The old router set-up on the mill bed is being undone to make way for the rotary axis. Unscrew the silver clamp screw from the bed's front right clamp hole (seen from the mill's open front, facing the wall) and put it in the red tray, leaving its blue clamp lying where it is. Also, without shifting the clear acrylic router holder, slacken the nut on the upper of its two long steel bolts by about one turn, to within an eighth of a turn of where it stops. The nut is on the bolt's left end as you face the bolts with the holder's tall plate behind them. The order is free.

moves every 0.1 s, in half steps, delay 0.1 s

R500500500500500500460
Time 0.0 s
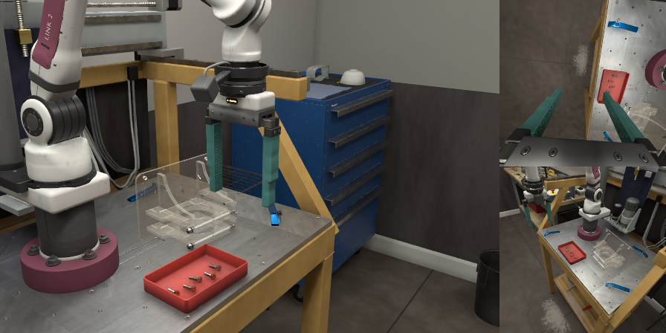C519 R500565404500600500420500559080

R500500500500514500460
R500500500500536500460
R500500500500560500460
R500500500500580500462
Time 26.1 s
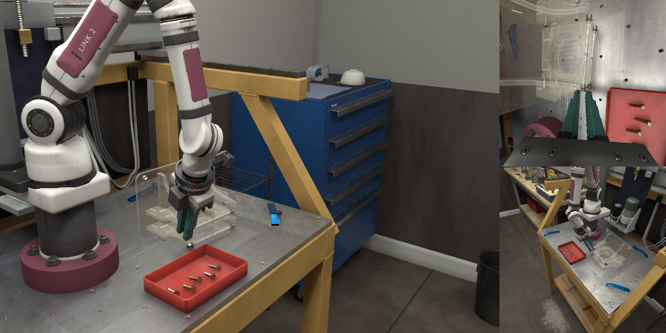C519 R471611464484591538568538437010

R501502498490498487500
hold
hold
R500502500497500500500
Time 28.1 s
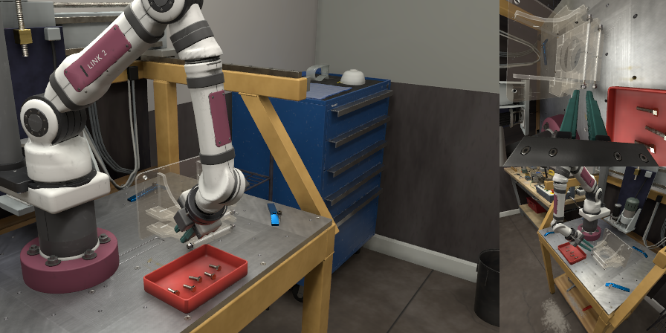C519 R470610464461563567548576457013

R499498502520496527500
R497498500521496528500
R500498500522498527500
R500498500521496526500
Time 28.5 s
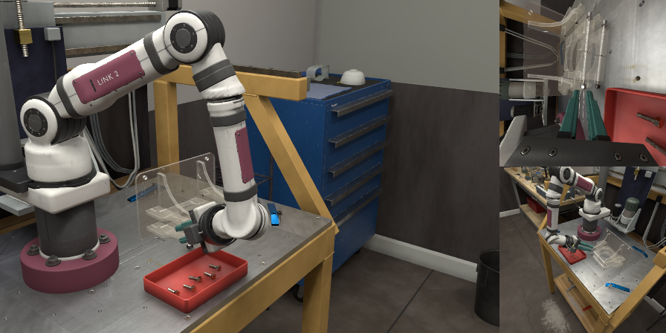C519 R469610464447541574531591471013

R500498503518496523500
R502500504514498518500
R504500505
R504500505503500502500
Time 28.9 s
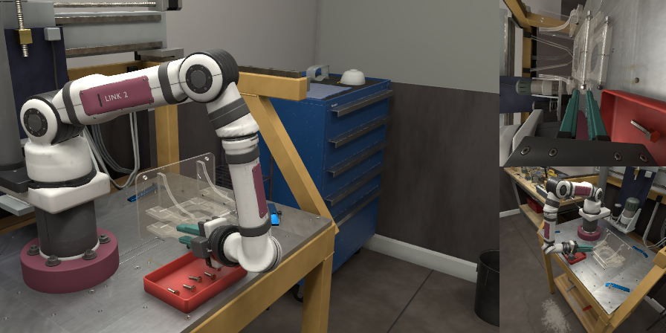C519 R470610464441523577517597484013

R503502502
R503502502
hold
hold
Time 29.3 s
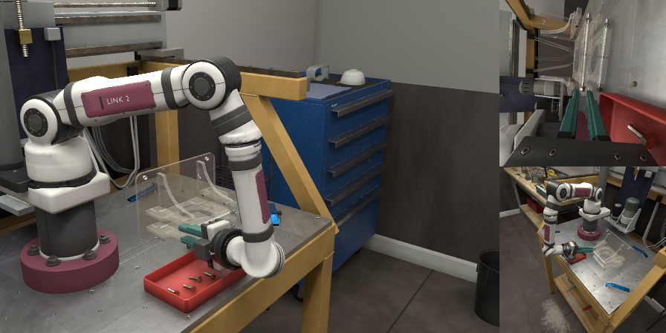C519 R470610465441522577517597485013

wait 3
R500500500498500499497
R499498502498500499487
hold
hold
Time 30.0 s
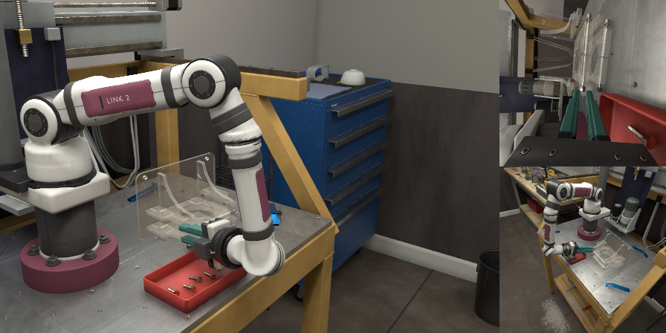C519 R470610465441523577517597484010

hold
hold
R500500500495500494500
R500502500488500486500
R500502500483500480500
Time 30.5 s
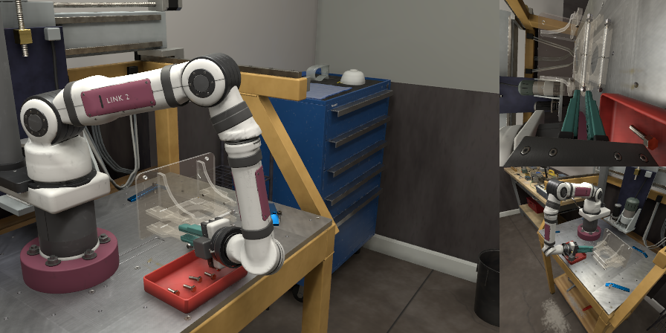C519 R470610465442527577520596481010

R501502498478500476500
R501502498478500473500
R501502498476498472500
R501502498476498472500
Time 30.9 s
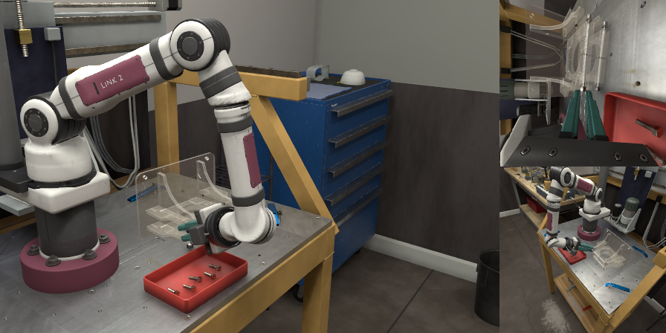C519 R470610465449549571537587466010

R501502498478498473500
R500502497476498475500
R501502496476498475500
R500502497478498473500
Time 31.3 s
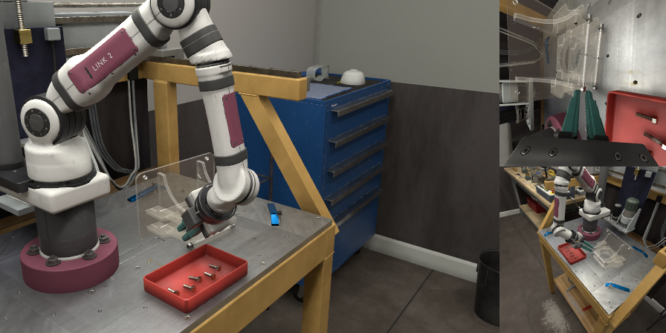C519 R470610465461570559552570451010

R501502498478498473500
R501502498476498475500
R501502498476498475500
R501502498478498476500
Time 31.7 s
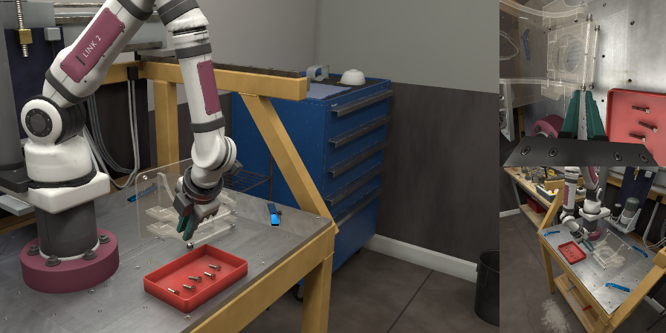C519 R471610465476586545564549441010

R501502498483498480500
R501502498486498485500
R501502498488498489500
hold
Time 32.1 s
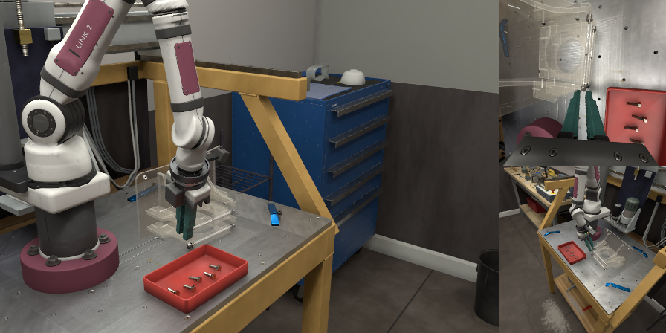C519 R471611464489593534570532436010

hold
R500502500498500499500
hold
hold
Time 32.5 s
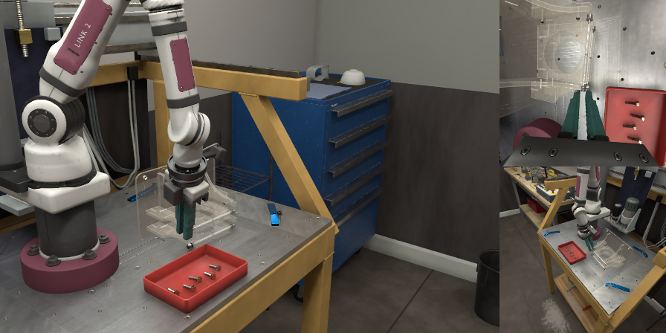C519 R471611464490594532571529436010

R500502500513504500500
R499502502524506498510
R500502500518506499503
R500502500
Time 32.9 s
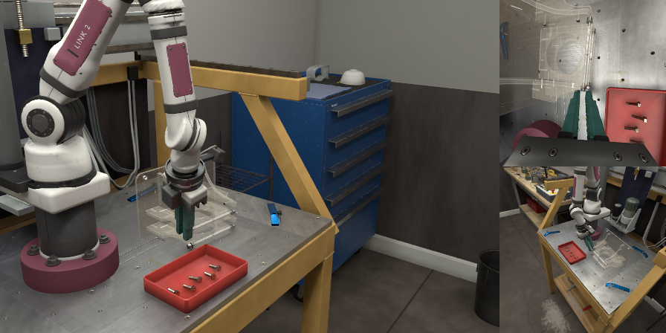C519 R471611464492590542569535437014

R497502498508502506500
R494500495516502512500
R495498496520500520500
R497498500520498527500
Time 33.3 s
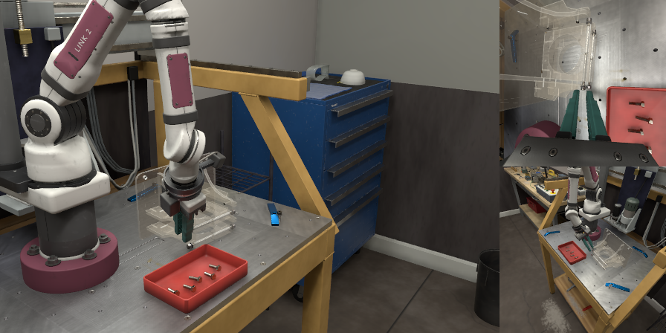C519 R470611464488585551566545440013

R497500500518498529500
R497500500518496529500
R499498502521496528500
R500498500521496528500
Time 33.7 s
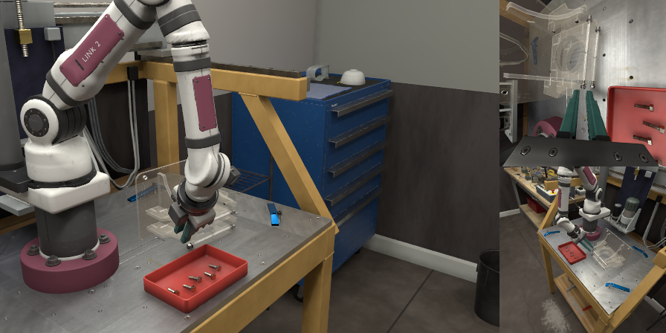C519 R470611464469572562555567450013

R498498499520496530500
R500498500521498528500
R499498502521498528500
R499498502520496527500
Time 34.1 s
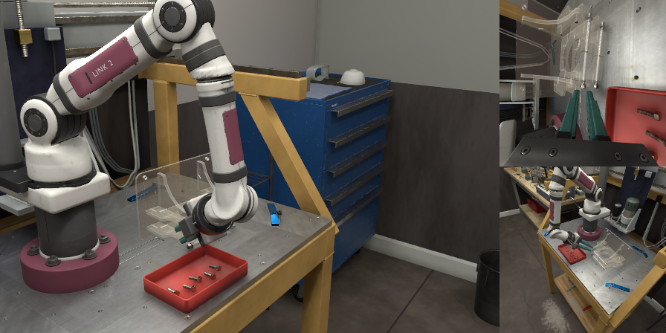C519 R469610464454552572540584464013

R499498502522496527500
R500500500522496527500
R502500501518496523500
R502498504512498517500
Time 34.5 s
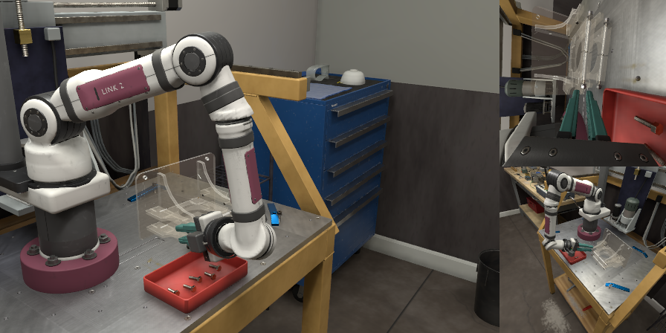C519 R469610464443530576522595480013

R504500505507500508500
R504500505
R502502504
R503502502500500500500
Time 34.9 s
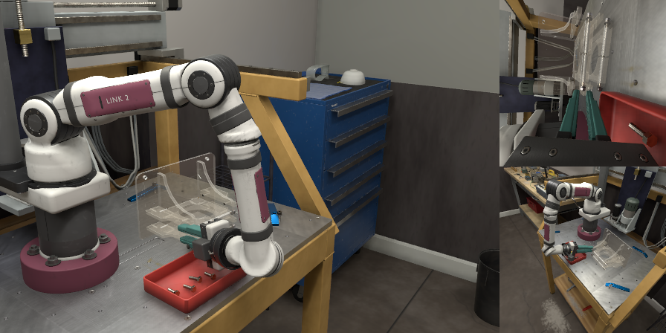C519 R470610465441523577517597484013

hold
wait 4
R499500502500500500497
R499498502500500500487
hold
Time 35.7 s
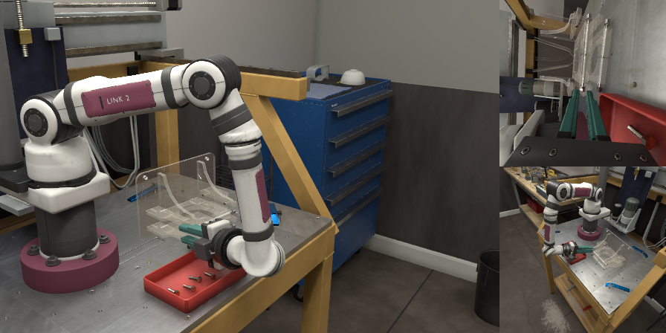C519 R470610465441523577517597484013

hold
hold
R500500500498500499500
R500500500493500492500
R500502500488500486500
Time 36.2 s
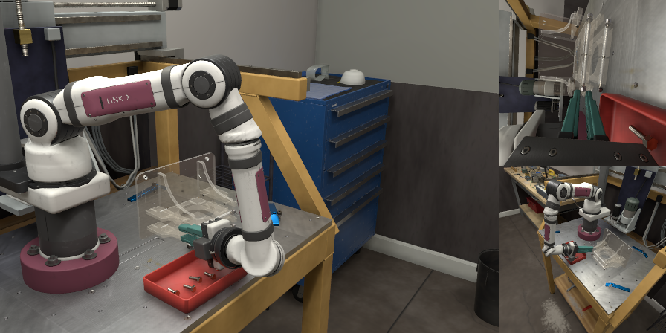C519 R470610465441524577518597484010

R500502500483500480500
R501502498478500476500
R501502498478500473500
R501502498476498472500
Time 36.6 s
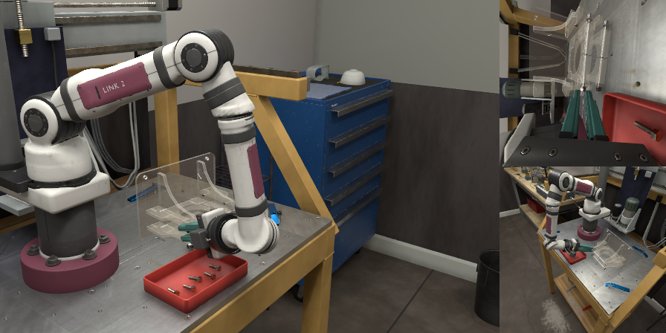C519 R470610465447543573532590470010

R501502498476498472500
R500502497478498473500
R500502497476498475500
R500502497476498475500
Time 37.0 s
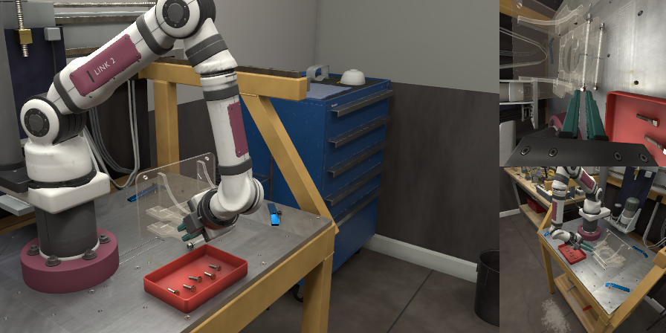C519 R470610465458565563549575455010

R501502498478498473500
R501502498478498473500
R501502498478498473500
R501502498476498475500
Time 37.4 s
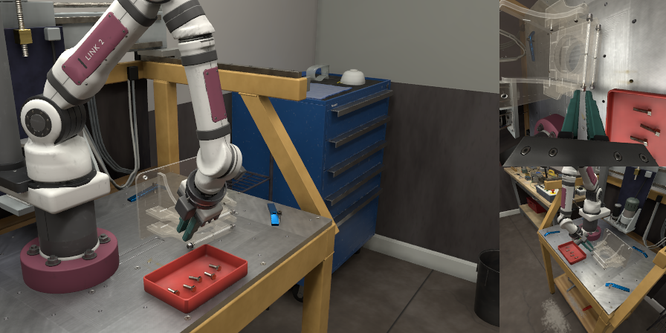C519 R471611465473583549562554443010

R501502498480498477500
R501502498483498480500
R501500498486498485500
R501500498488498489500
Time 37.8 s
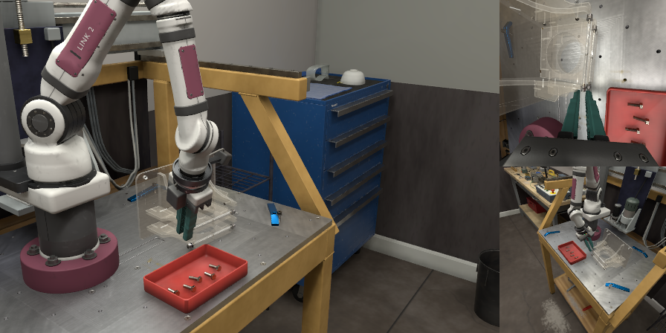C519 R471611464487592536569534437010

hold
R498500499
hold
hold
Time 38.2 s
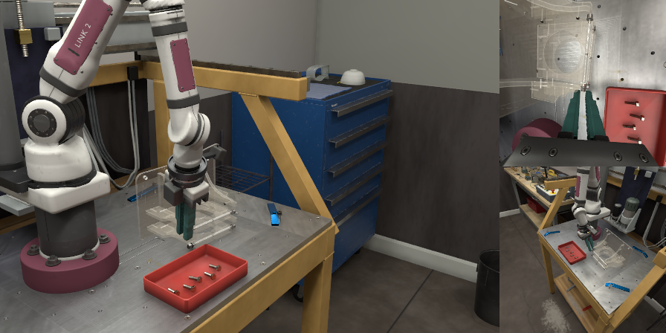C519 R471611464490594533571530436010

R499502502511504498500
R499502502522506497510
R500502500518504499503
R500500500
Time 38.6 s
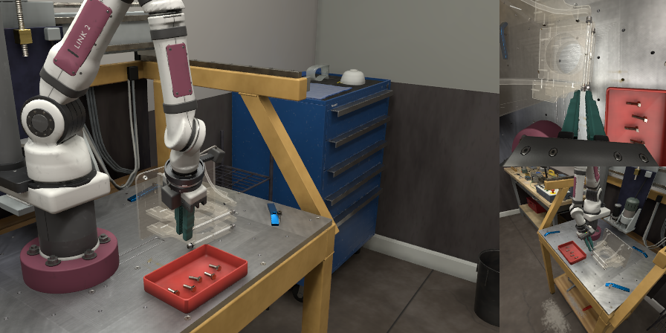C519 R471611464493590542569535437019

R497500498508500506500
R496498492514502511500
R510488483510500507500
R528476473500494500500
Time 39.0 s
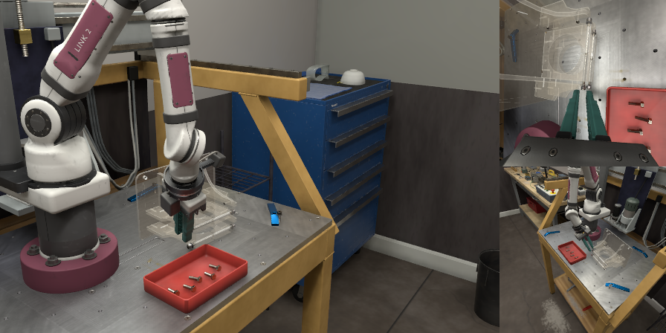C519 R471610463489586549567543439013

R545470474492482494500
R555468484487472490500
R561476506487470488500
R562484527488470486500
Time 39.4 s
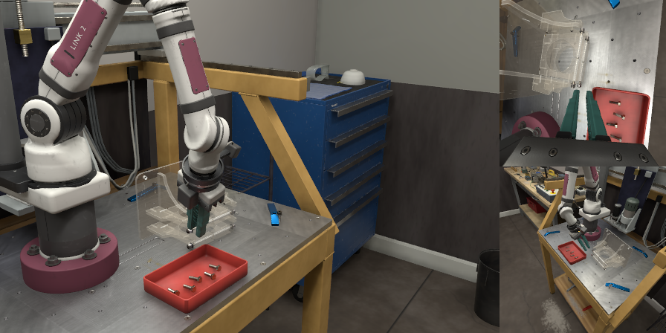C519 R481604459486590542577536448013

R559490542488468489500
R556494549487468488500
R552496554488468486500
R551496556490468487504
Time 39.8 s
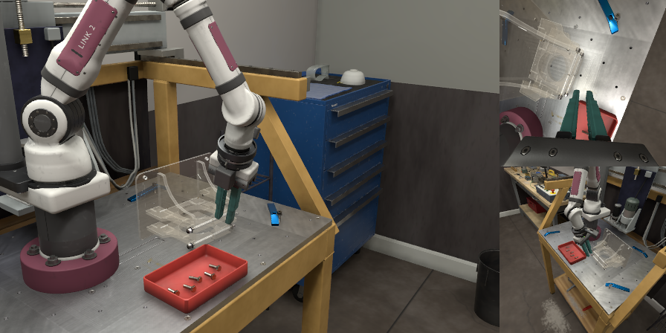C519 R493602468486595528591524465013

R550498557490470487500
R548498559490470487500
R546500559491468486500
R546502559489468484500
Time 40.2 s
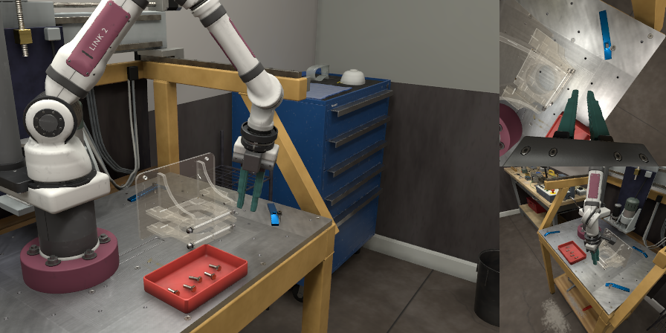C519 R504601480489598516598514486017

R546504559488468486500
R547506558490468487500
R544516555490470487500
R537526550490472487500
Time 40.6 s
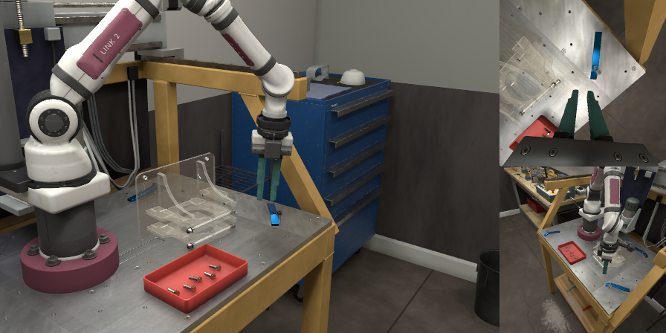C519 R515602492495600505600504509017

R528534536493480492500
R516538522
R509532512501498498500
R504524505
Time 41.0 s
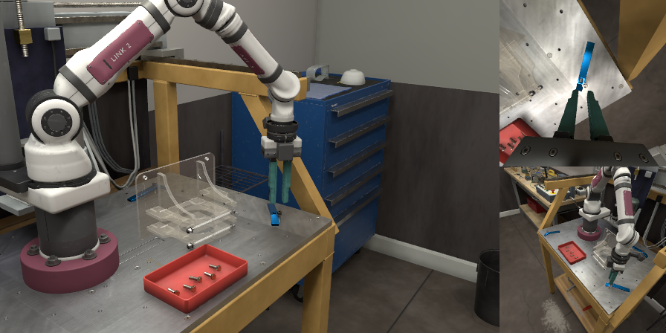C519 R520609498499600499598501520017

R500514500
hold
hold
R500500500
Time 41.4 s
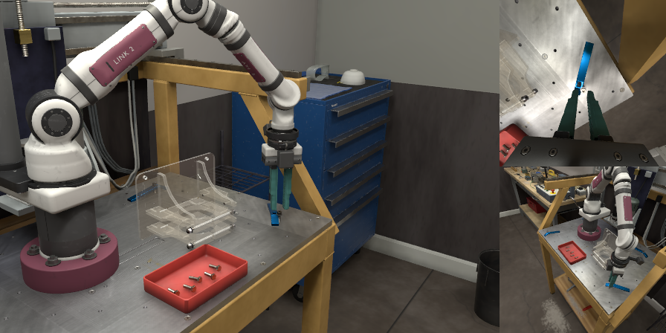C519 R520611499500600500598500521017

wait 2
R500506503
R502510504
R502510504
R499510502
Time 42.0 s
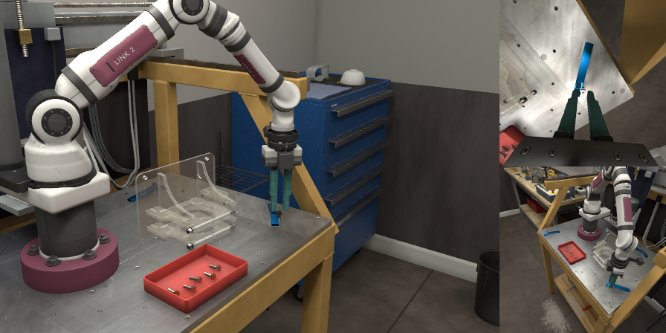C519 R521613499500600500598500521017

R500510500
R500508500
R500504500
R500502500
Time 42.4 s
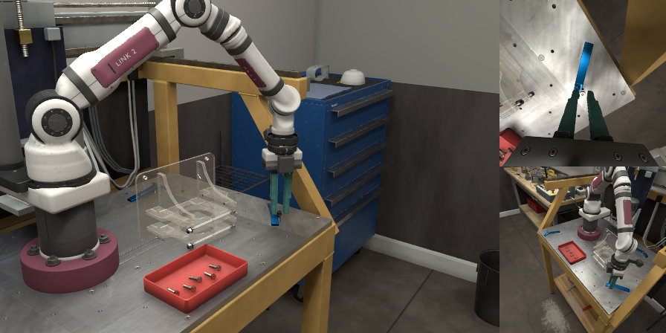C519 R521615499500600500598500521017

R500502500500500500483
hold
hold
hold
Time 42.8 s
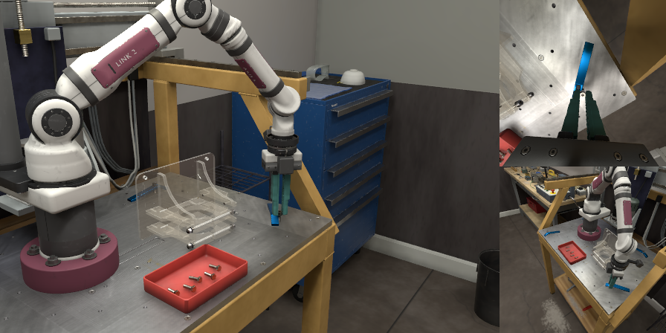C519 R520615499500600500598500521010

hold
hold
R500500500500474500500
R500500500500446500500
R500500500500422500500
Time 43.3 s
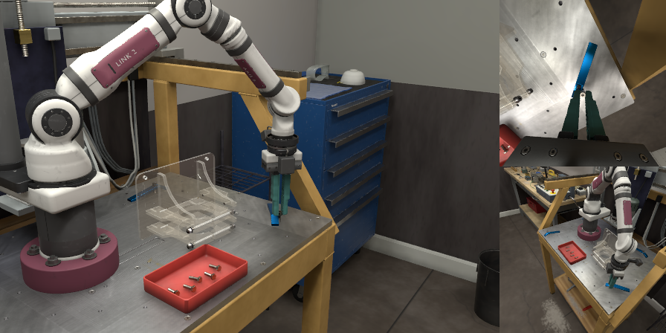C519 R521615499500600500592500539010

R500500500500404500500
R500498500500396500500
R500498500500394500500
R500498500500394500500
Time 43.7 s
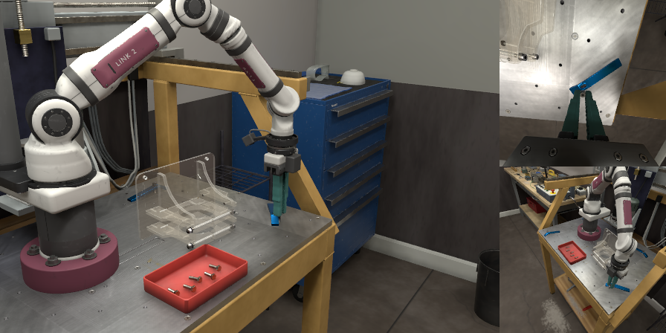C519 R521615499501600500540500592010

R498498499499394502500
R498498499499394502500
R498498499500394500500
R498498499500394500500
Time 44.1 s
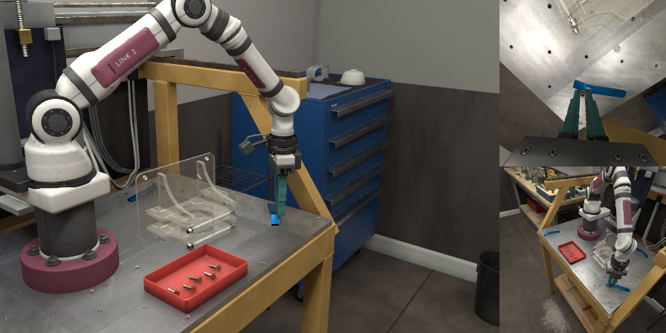C519 R521615499500600501463500593010

R500498497499394502500
R500498497497394500500
R500498497498394499500
R500498497500394500500
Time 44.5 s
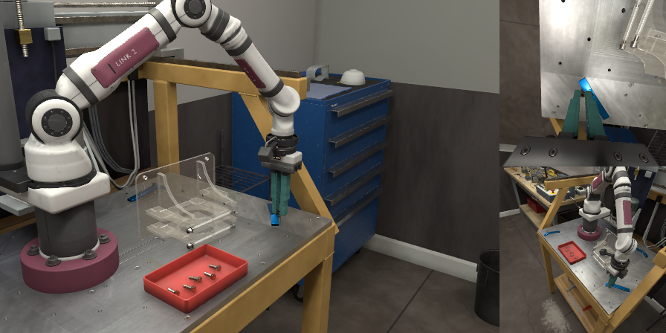C519 R520615500500600501408500539010

R500498497500394500500
R500498497498394499500
R500500497498394499500
R501498498498394499500
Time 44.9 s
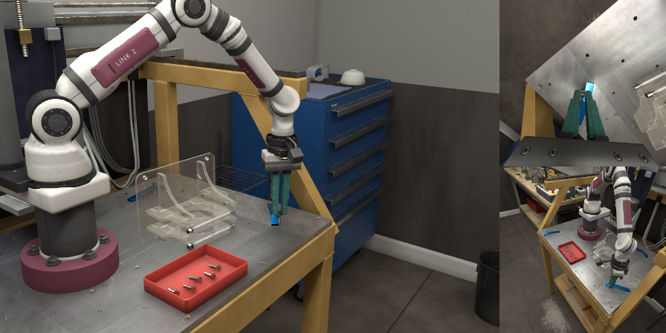C519 R520615500500600500408500461010

R501498498500394500500
R501498498500394500500
R501498498498398499500
R501498498500414500500
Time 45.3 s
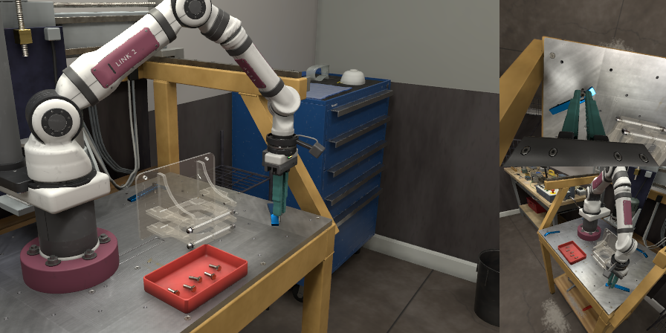C519 R520615499500600500463500407010

R501500498500434500500
R501500498501464498500
R501500498501488498500
hold
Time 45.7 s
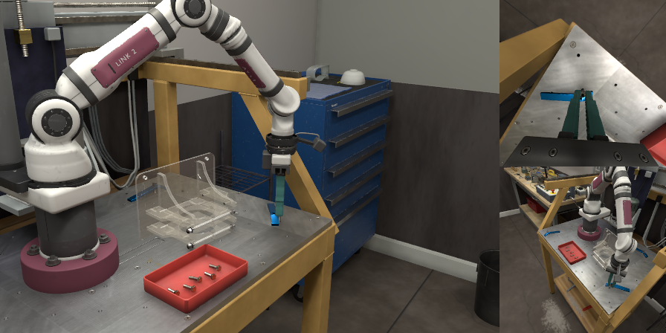C519 R520615499500600500493500400010

hold
R501500498500504500510
R500500500500514500504
R500500500500544500500
R500500500500574500500
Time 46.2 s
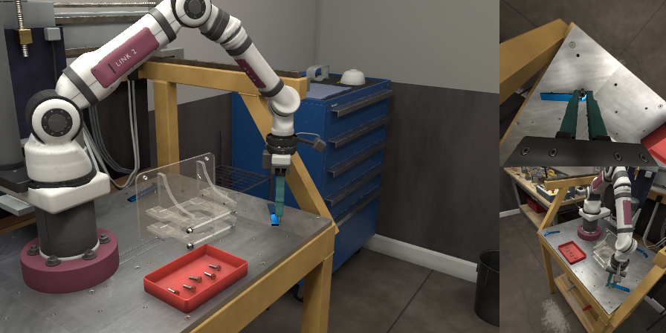C519 R520615499500600500484500401020

R500500500498594499500
R500500500498604499500
R500500500500608500500
R502500501500610500500
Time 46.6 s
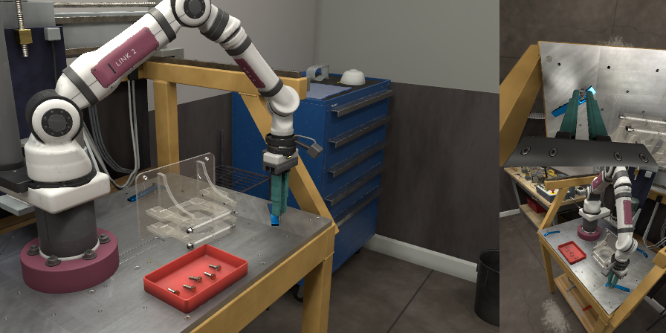C519 R520615499500600500424500435014

R502500501500610500500
R500500500500608500500
R500500500500608500500
R500500500500608500500
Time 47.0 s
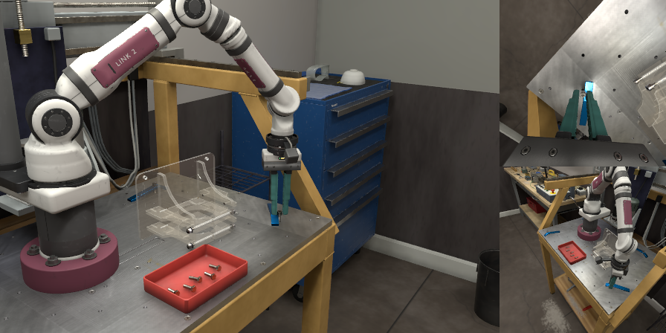C519 R520615499500600500401500512014

R500500500500610500500
R500500500500610500500
R500500500500608500500
R500500500500608500500
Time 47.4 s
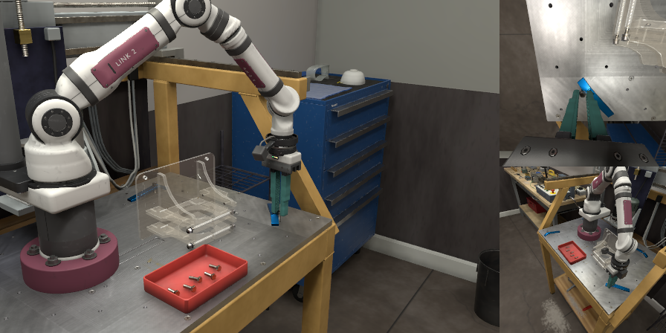C519 R520615499500600500441500581014

R500500500500610500500
R500500500502608501500
R501500498502608501500
R501500498500610500500
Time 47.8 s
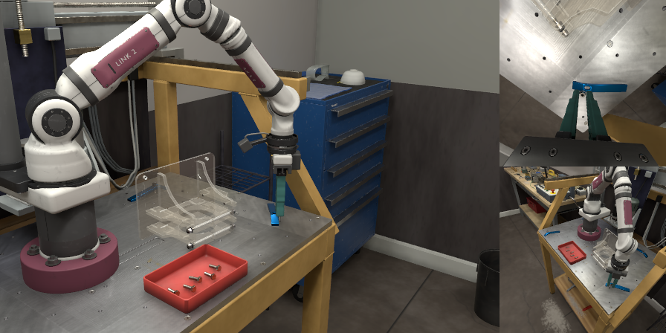C519 R521615499500600500519500598014

R500500500500608500500
R500500500500608500500
R498500499500600500500
R498500499500588500487
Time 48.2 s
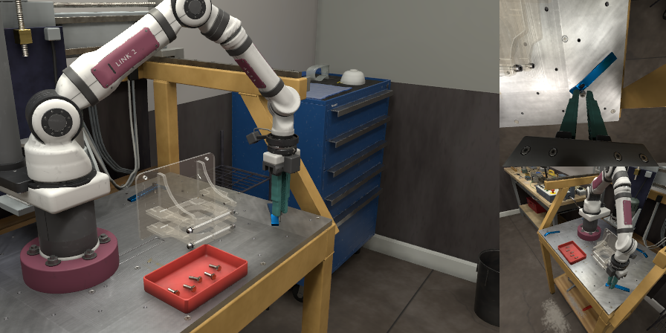C519 R521615499500600500584500555014

R500498500500558500500
hold
R500500500500470500500
R500500500500428500500
